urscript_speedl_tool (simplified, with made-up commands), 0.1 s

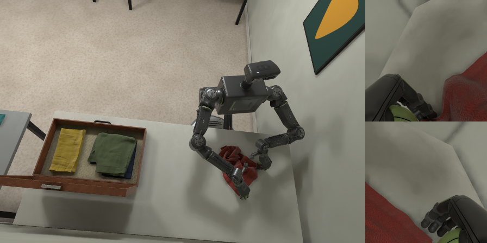R 534 1485 236, -1 100 0, 75 0 -66, 44, tips 15 17 124, 21 76 126, 4 76 125, -13 77 122, -28 79 110. L 687 1485 395, -1 100 1, -59 -1 80, 1, tips 16 -36 125, 21 -51 126, 4 -52 126, -13 -47 122, -27 -49 109. Base. Camera 1516, 9 90 44, 99 -10 0

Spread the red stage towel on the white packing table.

right: speedl(in_tool([0.000, 0.004, 0.027, 0.01, 0.01, 0.03]), a=5)
right: rq_move(139)
right: set_thumb([0.000, 0.000, 0.000])
right: set_index([0.000, 0.000, 0.000])
right: set_middle([0.000, 0.000, 0.000])
right: set_ring([0.000, 0.000, 0.000])
right: set_little([0.000, 0.000, 0.000])
left: speedl(in_tool([0.000, 0.000, 0.000, 0.00, 0.00, 0.00]), a=5)
left: rq_move(255)
left: set_thumb([0.000, 0.000, 0.000])
left: set_index([0.000, 0.000, 0.000])
left: set_middle([0.000, 0.000, 0.000])
left: set_ring([0.000, 0.000, 0.000])
left: set_little([0.000, 0.000, 0.000])
set_base([0.000, 0.000, 0.00])
